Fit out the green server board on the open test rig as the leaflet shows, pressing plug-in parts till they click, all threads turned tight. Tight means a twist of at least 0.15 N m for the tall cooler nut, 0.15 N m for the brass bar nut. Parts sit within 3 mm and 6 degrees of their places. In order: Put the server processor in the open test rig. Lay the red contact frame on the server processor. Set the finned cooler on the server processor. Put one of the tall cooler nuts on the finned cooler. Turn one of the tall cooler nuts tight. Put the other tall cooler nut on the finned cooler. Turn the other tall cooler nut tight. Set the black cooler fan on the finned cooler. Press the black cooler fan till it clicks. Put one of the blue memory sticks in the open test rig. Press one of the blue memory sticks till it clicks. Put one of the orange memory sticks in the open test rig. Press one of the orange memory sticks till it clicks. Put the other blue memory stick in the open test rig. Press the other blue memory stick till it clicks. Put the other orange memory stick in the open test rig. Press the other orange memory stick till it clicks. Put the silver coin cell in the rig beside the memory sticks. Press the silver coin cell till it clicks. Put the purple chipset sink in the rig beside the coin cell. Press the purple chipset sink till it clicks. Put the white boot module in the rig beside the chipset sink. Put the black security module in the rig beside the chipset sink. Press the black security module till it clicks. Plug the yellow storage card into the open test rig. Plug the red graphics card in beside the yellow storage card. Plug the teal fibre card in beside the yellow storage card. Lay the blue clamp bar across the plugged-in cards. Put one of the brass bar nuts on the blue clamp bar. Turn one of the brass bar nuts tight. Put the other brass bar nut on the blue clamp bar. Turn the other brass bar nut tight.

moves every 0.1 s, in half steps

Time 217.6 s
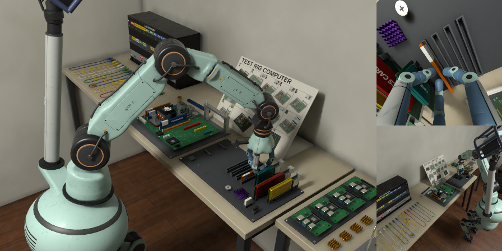C532 R564712523500600501541499591018t500484646i515508647m485508646e490606515

R500504500
hold
hold
Rt500505500i495498500m504498500
hold
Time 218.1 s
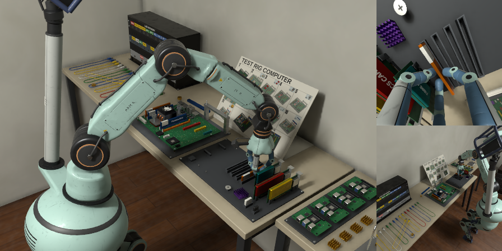C532 R564713523500600501541499591014t500486647i513508647m487508646e490606515

Rt500505500i495497499
Rt500501500i499499499m504498500
Rt500499500m504498500
Rm504497500
Rm505497500
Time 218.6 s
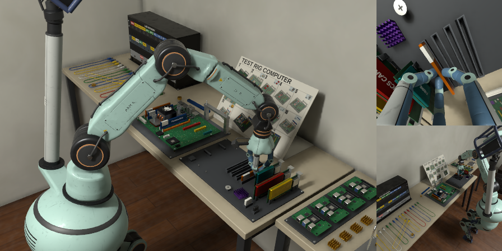C532 R564713523500600501541499591010t500487647i513507647m490505647e490606515

Rm506497500
Rt500501499m503499498
Rt500508496i490495494m510495493
Rt500514493i481490489m518491487
